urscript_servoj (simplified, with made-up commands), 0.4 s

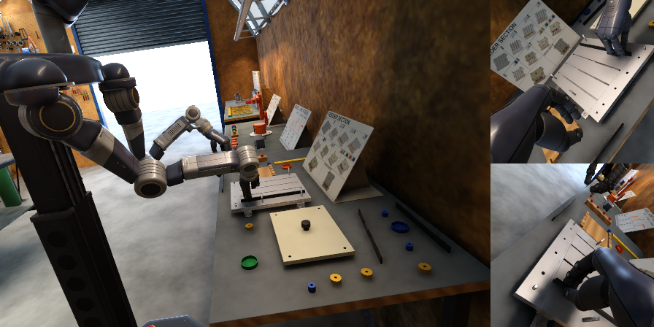R joints -45 42 44 53 13 -81 -87, 488 116 46, 2 8 -100, -5 100 8, 0, tips 16 40 124, 23 54 125, 7 54 125, -10 43 56, -22 42 51. L joints 89 18 -56 110 43 -91 -39, 398 348 142, 0 0 -100, -94 35 0, 13, tips 15 -33 124, 24 -60 125, 6 -61 125, -10 -40 66, -21 -39 60. Torso joints 714. Base. Camera 494 -846 519, 0 94 -33, 99 -5 -14
right: servoj([-0.7895, 0.7399, 0.7730, 0.9276, 0.2340, -1.4093, -1.5157])
right: rq_move(255)
right: set_thumb([0.016, 0.040, 0.124])
right: set_index([0.023, 0.054, 0.125])
right: set_middle([0.007, 0.054, 0.125])
right: set_ring([-0.010, 0.043, 0.056])
right: set_little([-0.022, 0.042, 0.051])
left: servoj([1.5556, 0.3207, -0.9774, 1.9207, 0.7498, -1.5952, -0.6823])
left: rq_move(220)
left: set_thumb([0.015, -0.033, 0.124])
left: set_index([0.024, -0.060, 0.125])
left: set_middle([0.006, -0.061, 0.125])
left: set_ring([-0.010, -0.040, 0.066])
left: set_little([-0.021, -0.039, 0.060])
set_torso([0.714])
set_base([0.000, 0.000, 0.0000])

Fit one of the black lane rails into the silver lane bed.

right: servoj([-0.7886, 0.7418, 0.7720, 0.9220, 0.2320, -1.4055, -1.5153])
right: rq_move(243)
right: set_thumb([0.016, 0.037, 0.124])
right: set_index([0.024, 0.058, 0.125])
right: set_middle([0.007, 0.057, 0.125])
right: set_ring([-0.011, 0.042, 0.056])
right: set_little([-0.021, 0.041, 0.051])
left: servoj([1.5547, 0.3217, -0.9773, 1.9200, 0.7501, -1.5948, -0.6816])
left: rq_move(221)
left: set_thumb([0.015, -0.032, 0.124])
left: set_little([-0.021, -0.039, 0.059])
